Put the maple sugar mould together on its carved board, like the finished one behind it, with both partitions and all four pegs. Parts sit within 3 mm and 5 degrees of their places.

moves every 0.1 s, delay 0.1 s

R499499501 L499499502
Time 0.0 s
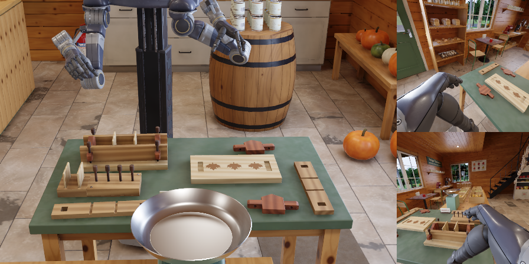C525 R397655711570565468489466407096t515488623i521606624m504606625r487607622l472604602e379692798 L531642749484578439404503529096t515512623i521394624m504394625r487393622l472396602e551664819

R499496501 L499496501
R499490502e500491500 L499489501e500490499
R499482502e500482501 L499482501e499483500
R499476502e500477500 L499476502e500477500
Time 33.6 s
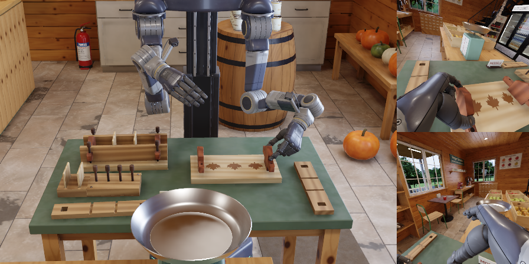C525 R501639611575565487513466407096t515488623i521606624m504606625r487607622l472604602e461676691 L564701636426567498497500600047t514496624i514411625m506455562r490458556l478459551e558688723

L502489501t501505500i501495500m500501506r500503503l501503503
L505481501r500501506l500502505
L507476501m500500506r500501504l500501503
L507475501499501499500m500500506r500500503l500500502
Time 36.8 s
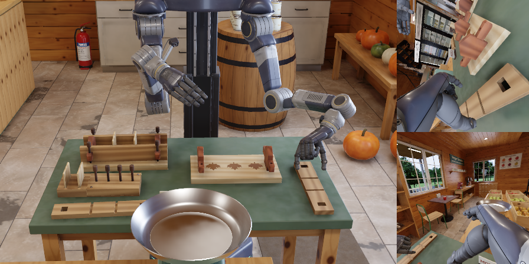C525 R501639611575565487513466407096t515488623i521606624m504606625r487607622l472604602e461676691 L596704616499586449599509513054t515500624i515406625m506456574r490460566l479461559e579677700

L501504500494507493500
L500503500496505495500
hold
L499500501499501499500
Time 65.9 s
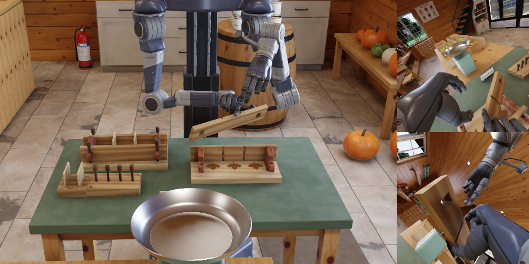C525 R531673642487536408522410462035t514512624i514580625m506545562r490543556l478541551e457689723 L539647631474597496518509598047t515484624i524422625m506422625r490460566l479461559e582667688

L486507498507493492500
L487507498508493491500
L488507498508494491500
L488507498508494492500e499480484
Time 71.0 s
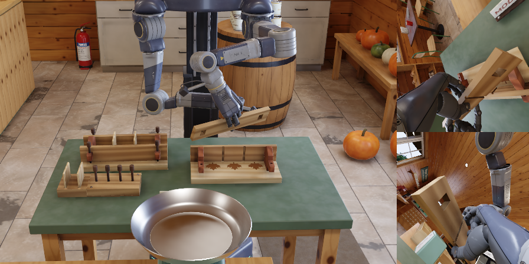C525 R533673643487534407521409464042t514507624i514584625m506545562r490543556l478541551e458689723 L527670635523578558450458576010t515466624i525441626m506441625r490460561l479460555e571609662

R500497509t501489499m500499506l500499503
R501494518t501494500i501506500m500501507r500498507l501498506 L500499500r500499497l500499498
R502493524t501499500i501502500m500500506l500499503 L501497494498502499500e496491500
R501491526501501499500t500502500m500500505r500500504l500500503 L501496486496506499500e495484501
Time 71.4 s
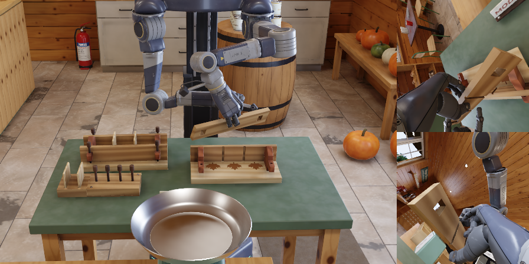C525 R533671649488534407521409464056t515498624i515594625m506544571r490540563l478540556e457689724 L527670634524578557451459577010t515466624i525442626m506441626r491459557l479459552e571608662

R496488527505503496500r500500502l500500502 L500496481493509499500r499499499l500499499e496487501
R486485525508505494500t500501500m500500502r500500502 L500497481491512499500e498494500
R471484518510507492500r500500502 L500499481490514498500e501495501
R458484511511508491500l501500501 L501502481489514497500r500498499e501495501
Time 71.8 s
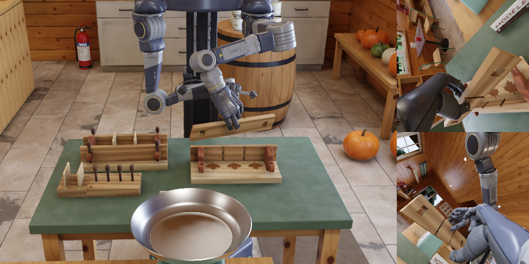C525 R529667658486543411513412455054t515499624i515594625m506544574r490540565l478540558e457689725 L528669626533583545462468587010t515467624i525442626m506441626r490458557l478458551e570604662

R451486503511507492500 L500506482489514497500
R449489497509507493500 L500511483488514497500
R449491493508507494500 L500518484488514497500
R449492491508506494500 L501524485489513497500
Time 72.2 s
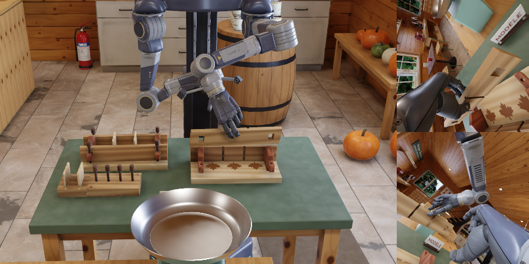C525 R505662659482560422496420440054t515500624i515594625m506544574r490541566l479540559e448689734 L529675616545587519483487598010t515467624i525442626m506441626r490457556l478458551e571604662

R449493489508506493500 L501534488490511497500
R449495488508506493500 L501542491492509498500
R450497487509507493500 L500540495495506499500
R452499486509507493500 L500533498497503500500
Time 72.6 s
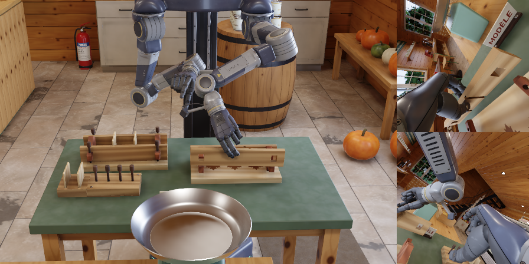C525 R483660653483572433482430431054t515500624i515594625m506544574r490541566l479540559e444688743 L529692610550587503497499600010t515467624i525442626m506441626r490457556l478458551e570613661

R460502488509507493500 L500525500
R469504491509507493500 L500518501
R482505494508505494500 L500509501
R492504498505504496500 L500502501
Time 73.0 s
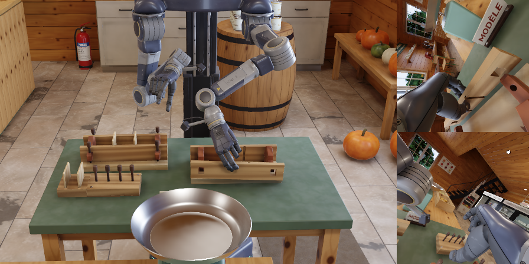C525 R469662649486582444469443424054t515500624i515594625m506544574r490541566l479540559e447689742 L529700610550587501498500600010t515467624i525442626m506441626r490457556l478458551e569619661

R498502500502502498500
hold
hold
hold
hold
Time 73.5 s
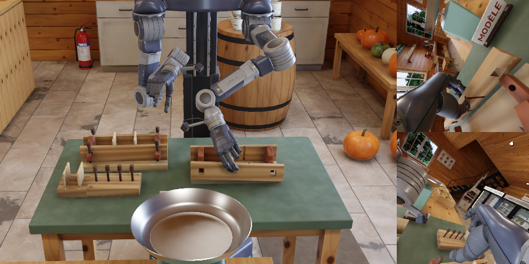C525 R468663649486583446466445424054t515500624i515594625m506544574r490541566l479540559e448689741 L529700610549587501498500600010t515467624i525442626m506441626r490457556l478458551e569619661

hold
hold
L501498501
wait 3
L500501503500499498500
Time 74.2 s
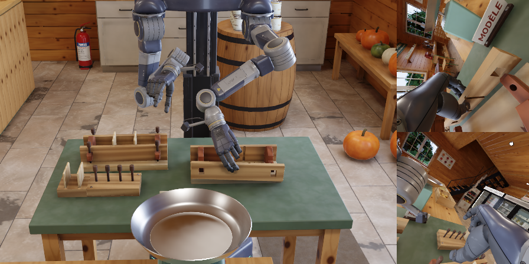C525 R468663649486583446466445424054t515500624i515594625m506544574r490541566l479540559e448689741 L530700610549587501498500600010t515467624i525442626m506441626r490457556l478458551e570619661

L499503505500498496500t502473489i496516494m500514493e487501498
L499503505500498497500
L500500503
hold
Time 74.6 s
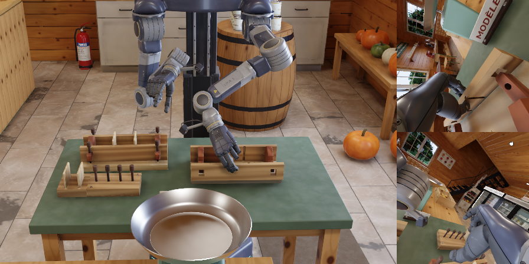C525 R468663649486583446466445424054t515500624i515594625m506544574r490541566l479540559e448689741 L529701611553585502495500600010t515467625i523442626m507441626r490457556l478458551e567619661

L501500503
L500500504
L500501505
L500500505
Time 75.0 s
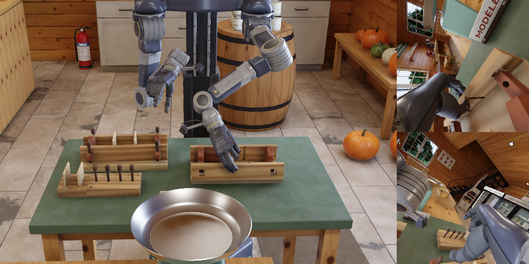C525 R468663649486583446466445424054t515500624i515594625m506544574r490541566l479540559e448689741 L529702612553585502495500600010t515467625i523442626m507441626r490457556l478458551e567620661

L500500505
L500499506
L500499507
L500499507
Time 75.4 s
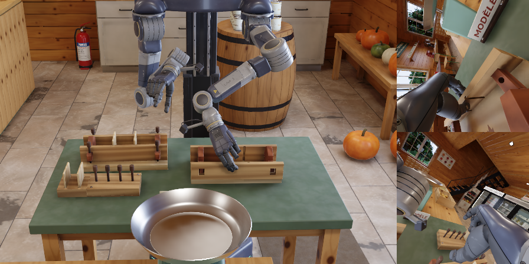C525 R468663649486583446466445424054t515500624i515594625m506544574r490541566l479540559e448689741 L529702615552585502495500600010t515467625i523442626m507441626r490457556l478458551e567620661

L500499507
L500499505
hold
hold
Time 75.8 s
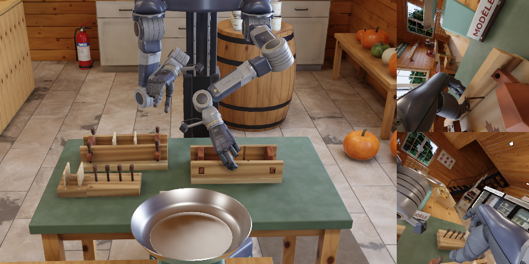C525 R468663649486583446466445424054t515500624i515594625m506544574r490541566l479540559e448689741 L529702616553585502495500600010t515467625i523442626m507441626r490457556l478458551e568620661

L500499506
L499499512
L499499514
L500499514499499500500
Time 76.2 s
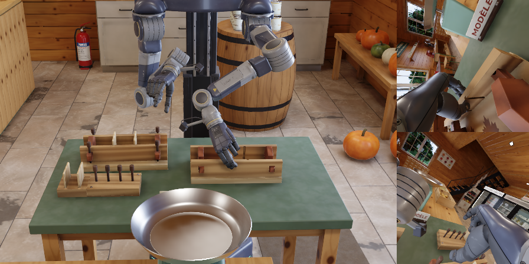C525 R468663649486583446466445424054t515500624i515594625m506544574r490541566l479540559e448689741 L529702619553585502496500600010t515467625i523442626m507441626r490457556l478458551e568620661

L500499513e500498500
L500499512e500499500
L500499508e500499500
Lt504473489i497515494
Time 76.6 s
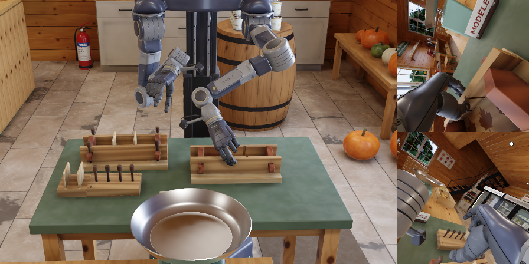C525 R468663649486583446466445424054t515500624i515594625m506544574r490541566l479540559e448689741 L529702624552585502495501600010t515467624i523442626m507441626r490457556l478458551e569620661

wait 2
Rt500505500i500496500 Lt503479493i499511496m498510495
Rt500513500i500488500 Lt501493498i500504499m499504499
Rt500513500i500488500 Lt500501500i500499500m500499500
Rt500512500i500488500 Lt500502500i499498500m501498500
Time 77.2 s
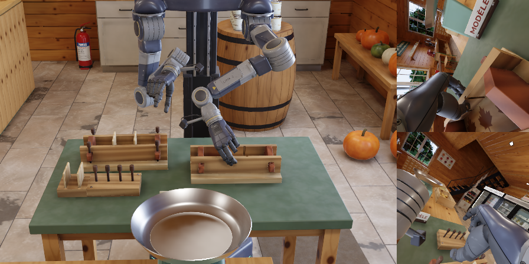C525 R468663649486583446466445424041t515508624i515586625m506544574r490541566l479540559e448689741 L529702624552585502495501600012t515468625i523441626m507440626r490457556l478458551e569619661

Rt500511500i500488500 Lt500503500i499497500m501497500
Rt500510500i500488500 L499497501t500504500i500496500m501496500
Rt500508500i500494500 L497489501t500508499i500491499m500491499r500502504l500501501
Rt500502500i500496500 L496481501t500506499i501493499m499493499r500501503l501502505
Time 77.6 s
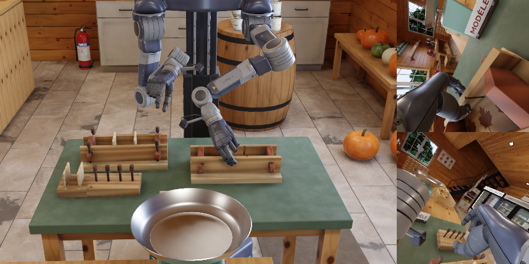C525 R468663649486583446466445424021t515521624i515571626m506544574r490541566l479540559e448689741 L529701624552585502495501600020t515472625i523437626m508436626r490457556l478458551e569618661

Rt500502500 L495476501t500503500r500502506l500501504
Rt501505499i501492498m500500499r500500499 L497474501500500501500m499499500r500501504l500501503e504484500
Rt500502500i500499500m500499500r500499500e501501497 L510474503500500506500r500500504l500500502e523481505
R500500501m500500501 L524477505499500512500r500500502e548480512
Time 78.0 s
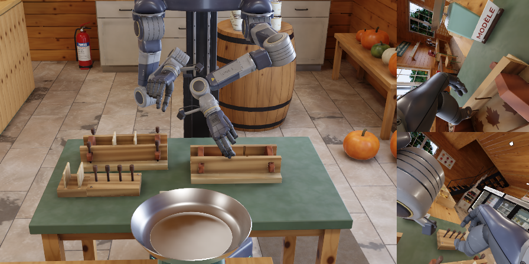C525 R468663649486583446466445424016t515525624i516567625m506544574r490541566l479540559e448688742 L527692624552585502495501600031t515476624i523431625m507430625r490459562l478460555e570614661

R499502497502499503500m500500501 L536480506499500517500r500500502l500500502e564485522
R497505491503498505500 L541481506500500519500r500500502e570486532
R495509485504497508500r500501500 L542483507500500519500r500500502l500500502e569490541
R492512481506496510500 L542485507500501519500r500501501l501500501e565494550
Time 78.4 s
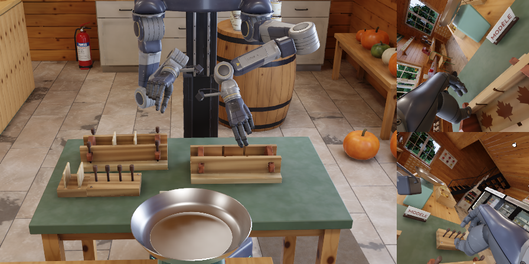C525 R467665646483584449471446421016t515525624i515568626m506543575r490540566l479540559e449689740 L542682626527596501495500600031t515476625i524431625m507430625r490459565l478460558e602606675

R490514477507495511500 L542486507499501519500r500501501l501500501e558498557
R490514475507494512500 L542486507499500519500e551501563
R490514475508493513500 L542487507500500519500e542503565
R490514475508493513500 L543487507500500519500e533504566
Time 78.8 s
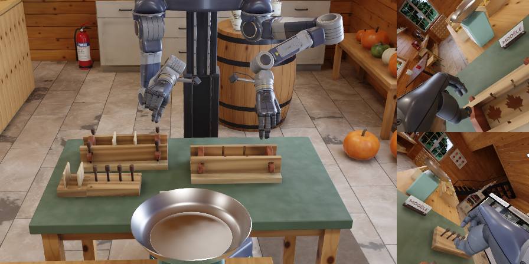C525 R463670637473585455484450415016t515525624i515568626m506543575r490540566l479540559e452689735 L557677629503600500496500600031t515476625i524431625m506430625r490460566l479460559e621605695

R490513475507494513500 L543488507500500519500e523505561
R490513476507494513500 L542489507500500519500e516509556
R490512477507494513500 L542489506499500519500e511520551
R491513478508494512500 L542490506499500519500
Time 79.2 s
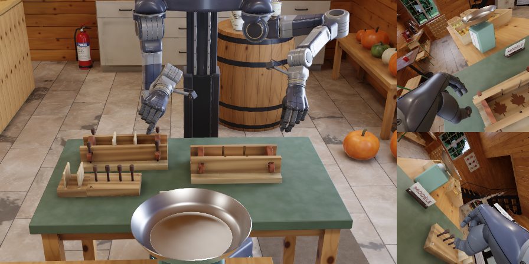C525 R458677624458583463504462408016t515525624i515568626m506543575r490540566l479540559e455689726 L577672632470596500496499600031t515476625i524431625m506430625r490460566l479460559e633610727

R492513480508494512500 L541491507499500519500
R492513482507494513500 L540493508499501519500
R492511483507493513500 L540493507499501519500e495537515
R493511485507493513500 L539494507499501519500e495529505
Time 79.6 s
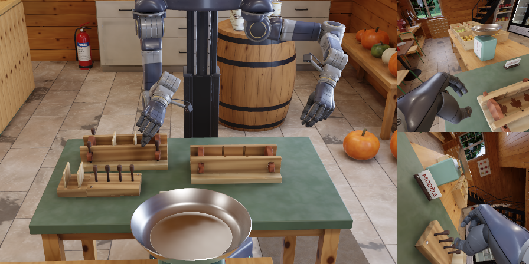C525 R455682616447579468517473405016t515525624i515568626m506543575r490540566l479540559e456688721 L593668634447585498496499600031t515476625i524431625m506430625r490460566l479460559e632624738

R494512487508494513500 L537495507499501518500e495523499
R494511489508494512500 L533498506500501516500
R494510493507494511500 L524502505500501512500
R495510496506495511500 L516504504500501508500
